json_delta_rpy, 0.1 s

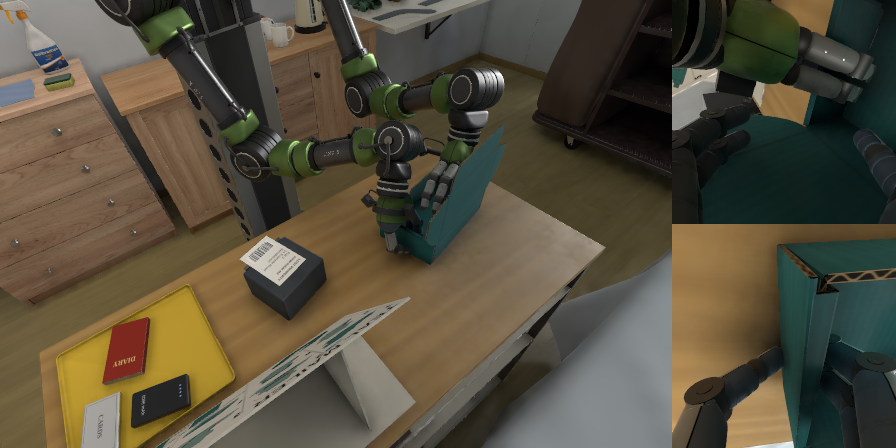R 607 -68 841, 25 16 -95, -10 98 14, 3, tips 0 -6 143, 12 14 144, -12 13 148. L 636 -30 942, 17 -82 -54, -7 54 -84, 86, tips 0 67 143, 12 -36 147, -12 -36 147. Base. Camera 867 -493 1430, -52 46 -72, 71 69 -8

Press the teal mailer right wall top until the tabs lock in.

{"right": {"position": {"x": -0.3, "y": 0.1, "z": 0.3}, "grip": 0.00}, "left": {"position": {"x": -0.2, "y": 9.8, "z": 1.1}, "rotation": {"roll": 0.8, "pitch": -0.1, "yaw": -0.1}, "grip": 0.47, "thumb": {"thumb_x": 0.0, "thumb_y": -4.7, "thumb_z": -0.4}}}
